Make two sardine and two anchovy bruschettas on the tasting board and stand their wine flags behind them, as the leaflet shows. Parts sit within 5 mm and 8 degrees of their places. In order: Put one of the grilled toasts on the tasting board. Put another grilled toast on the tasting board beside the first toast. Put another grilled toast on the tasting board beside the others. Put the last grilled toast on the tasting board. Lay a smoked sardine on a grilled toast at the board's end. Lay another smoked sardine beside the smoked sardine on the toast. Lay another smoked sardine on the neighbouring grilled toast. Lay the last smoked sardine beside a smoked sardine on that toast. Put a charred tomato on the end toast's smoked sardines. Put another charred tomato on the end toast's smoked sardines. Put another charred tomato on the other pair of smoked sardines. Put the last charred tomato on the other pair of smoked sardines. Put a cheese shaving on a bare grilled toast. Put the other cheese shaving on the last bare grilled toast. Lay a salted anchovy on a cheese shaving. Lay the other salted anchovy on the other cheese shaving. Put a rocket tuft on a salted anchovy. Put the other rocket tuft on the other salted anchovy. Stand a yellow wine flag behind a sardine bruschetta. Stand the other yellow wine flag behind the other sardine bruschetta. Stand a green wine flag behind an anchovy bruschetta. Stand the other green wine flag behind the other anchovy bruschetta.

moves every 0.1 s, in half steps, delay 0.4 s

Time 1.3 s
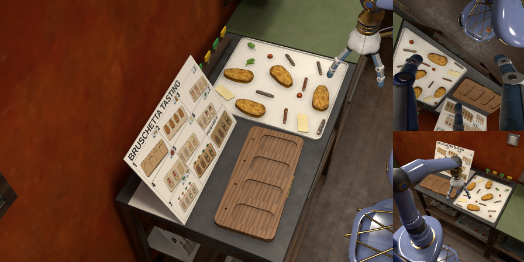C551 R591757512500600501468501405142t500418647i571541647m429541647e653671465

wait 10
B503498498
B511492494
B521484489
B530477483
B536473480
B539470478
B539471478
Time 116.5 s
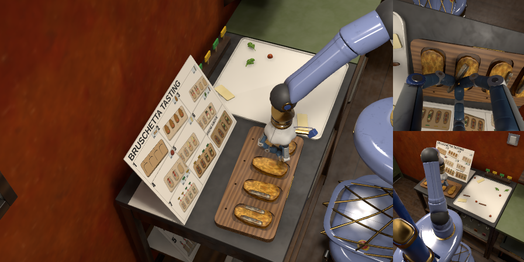C551 R528801465500600501441501419009t500485630i507507631m491507630e588689476

R493534491
R500520500497500501500
R501508503
R501500503499500502500
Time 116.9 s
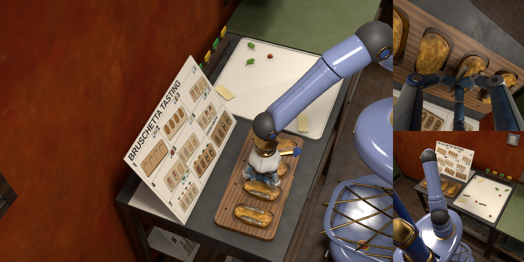C551 R517809449500600502464502407009t500485630i507507631m491507630e579699470

hold
R500500500
hold
hold
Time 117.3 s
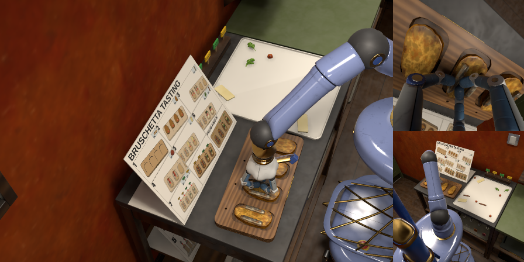C551 R517812449500600501464501407009t500485630i507507631m491507630e578700470

hold
R499498502492500503500
R499498502484500506500e504488521
R499498502480500507500
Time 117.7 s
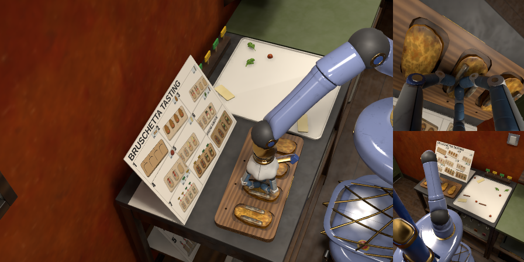C551 R517812449499600501464501407009t500485630i507507631m491507630e578700470

R498498499477500508500
R497498501477500508500
R499498502482500507500
R502498501490500504500
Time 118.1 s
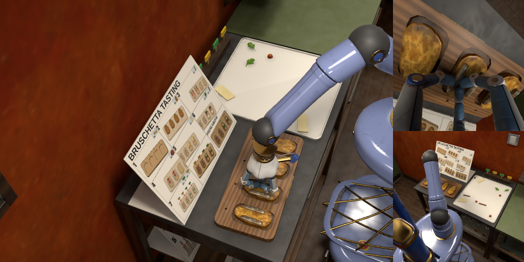C551 R517812449496600492464491407009t500485630i507507631m491507630e579698474

R500498500495500502500
hold
Rt500503499i498496497
hold
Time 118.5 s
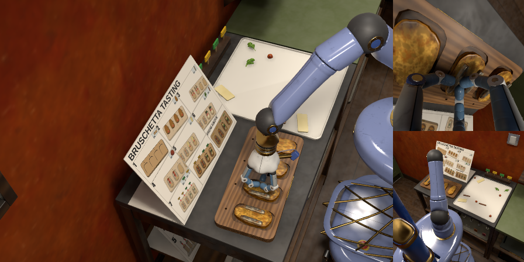C551 R517812449491597480465478409009t500485630i507507631m491507630e579696481

hold
Rt500502500i500497498m500498499
Rt500498501i505500500m496501501
Rt500493502i511504501m490504502
Rt500492502i513505502m489505502
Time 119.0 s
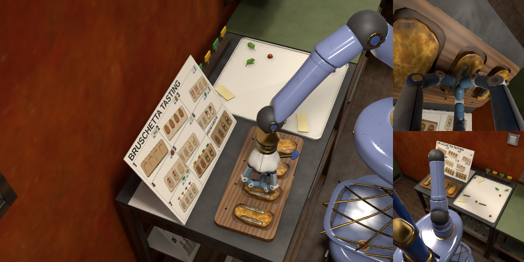C551 R516812448491597479465477409009t500485630i507507631m491507630e579696482

Rm491504501
Rm496502501
Rt500499500
hold
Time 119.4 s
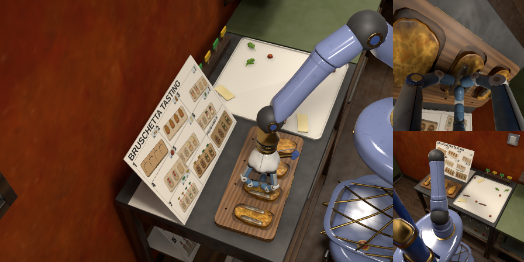C551 R516812448491597479465477409020t500480632i514508631m485509632e579696482

hold
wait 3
R502494501
R502482501
R505466513
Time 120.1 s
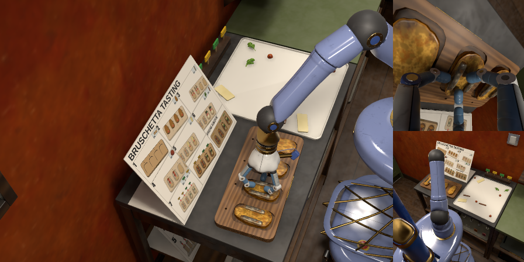C551 R516812448491597479465477409032t500476633i521512633m479512633e579696482

R515454537502498501500
R529456569504492500500
R546470602507488499500
R554486625510484498500
R559496633512482498500
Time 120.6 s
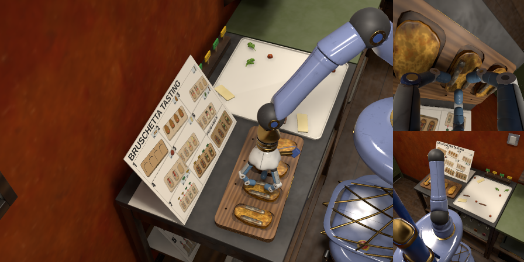C551 R517807450490597479465477409032t500476633i521512633m479512633e583692484

R560502636512480498500
R560504636512478497500
R558504635512476497500
R560502636515476495500e531488530
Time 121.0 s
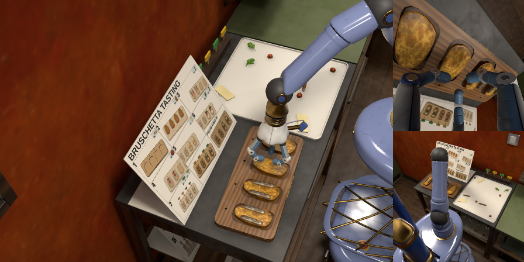C551 R527802472492598483474481405032t500476633i521512633m479512633e593684494

R562502637515478495500e527490529
R560502636512478497500e525494532
R557504633510480496500
R552504624510484496500
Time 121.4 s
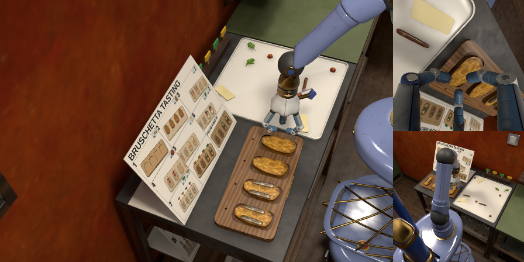C551 R540802501495599490489489401032t500476633i521512633m479512633e600681503

R543502603508488497500
R533500575505492498500
R521500548505496498500
hold
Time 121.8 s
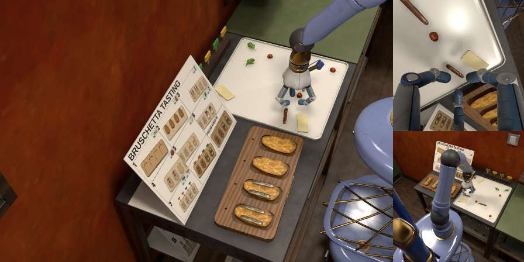C551 R552803529498600497504497400032t500476633i521512633m479512633e605680511

R502502505
hold
R500500500
hold
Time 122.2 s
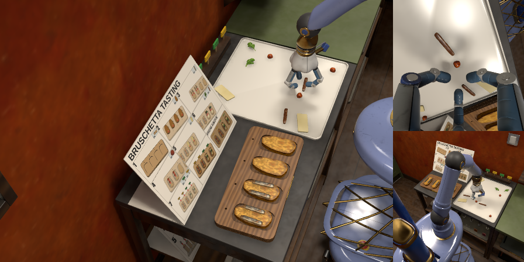C551 R559803543500600500509500400032t500476633i521512633m479512633e607681514

hold
hold
R500522500
R500548500
R502568501
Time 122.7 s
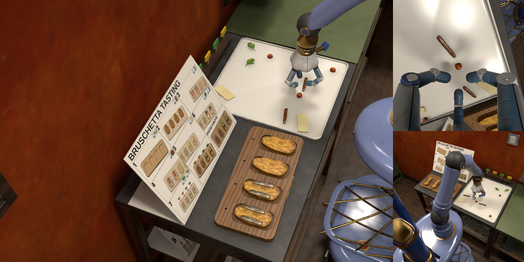C551 R559803543500600501509501400032t500476633i521512633m479512633e607681514

R502574501
R500560500
R500536500
R500516500
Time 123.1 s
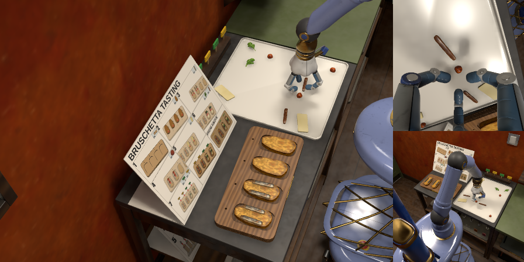C551 R559812543501600501509501400032t500476633i521512633m479512633e602684518

hold
hold
Rt500503500i498499500m502499500
Rt500505500i493496500m504498500
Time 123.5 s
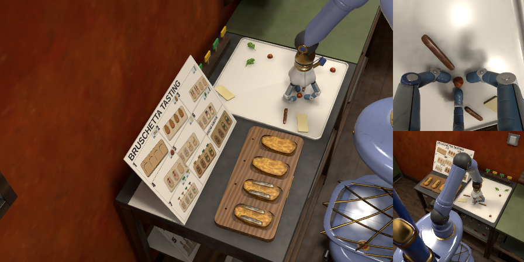C551 R559821543500600501509501400032t500476633i521512632m480512632e597689521

Rt500505500i492495500
R502504501i496498501m504498501
Rt500503501i497498501m503498501
Rm503498501
R500502500t500503501m503498501
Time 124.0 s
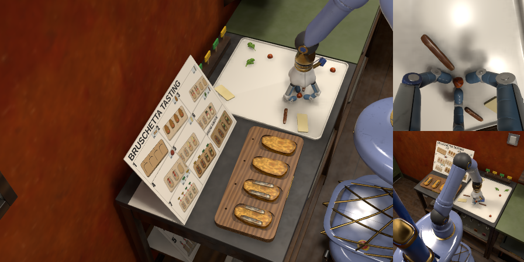C551 R559821543500600501509501400025t500480632i517510632m482511632e597689521

R500498500t500499500i499500500m501499500
R500492500t500501498i496498497m503498497
R500482500t500503496i493496495m505497495
R500474500t500505497m506497496
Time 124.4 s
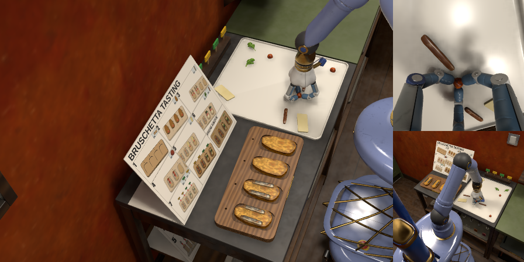C551 R559821543500600501509501400016t500483633i513507633m486508633e597689521

R502474501t500504498m505497497
R500474500
R500484500
R500494500
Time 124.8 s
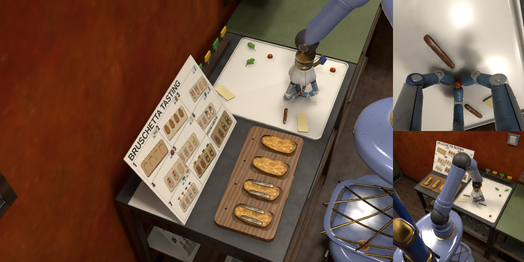C551 R559817543500600501509501400015t500483631i512507631m487508631e599687520

hold
hold
R498478495
R494456484
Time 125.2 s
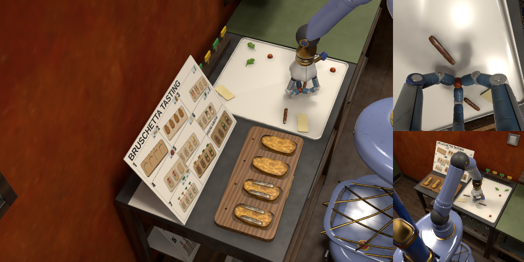C551 R559814543500600501509501400014t500484631i512507631m487508631e601685519

R480444455501498503500
R466446422502498505500
R452462393501498507500
R445480373501498507500
R443494367502498510500
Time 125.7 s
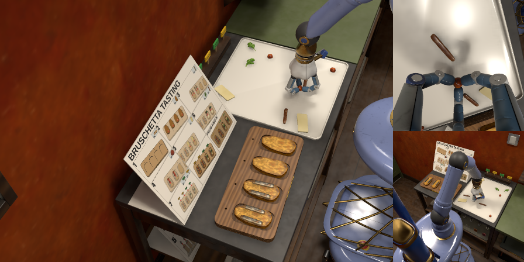C551 R558808541500600501509501400014t500484631i512507631m487508631e605682514

R441498367502498512500
R442500365502496512500e474506439
R441500367503496512500
R441500367503498512500
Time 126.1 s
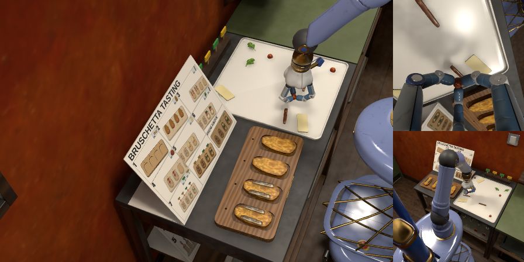C551 R545801514493600504510505401014t500484631i512507631m487508631e604679502

R442498365503498512500
R443500367503496512500
R443500367503496512500
R441500367503498512500
